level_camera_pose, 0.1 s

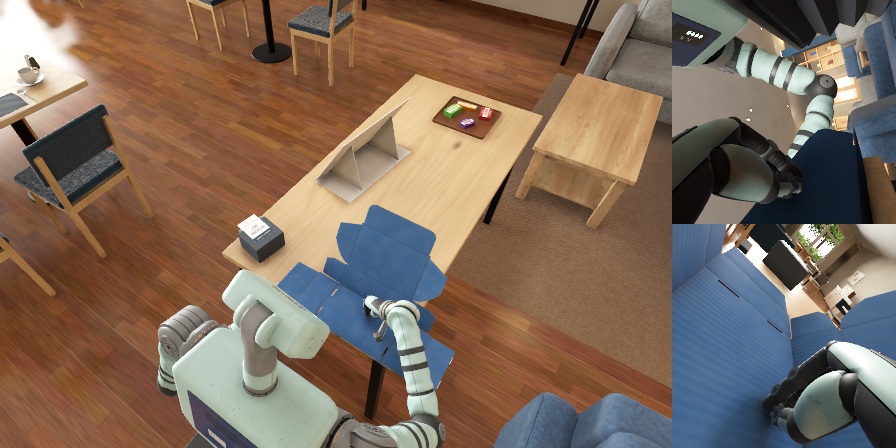R 98 1180 643, -10 98 15, -55 -18 82, 0, tips 10 36 101, 18 38 104, 3 41 104. L -47 1140 554, 95 25 17, -29 54 79, 0, tips 14 -38 104, 18 -47 106, 4 -38 104. Base. Camera 1195, 0 76 65, 100 1 0
R525795411490598515445482582000t500500500i500500500m500500500 L488785388595525517471554579000t500500500i500500500m500500500 B500500500

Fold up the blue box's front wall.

R524798410491599514445483582000t499499499m500501501 L492782395593534516466558574000t499497499i500503499m500498501
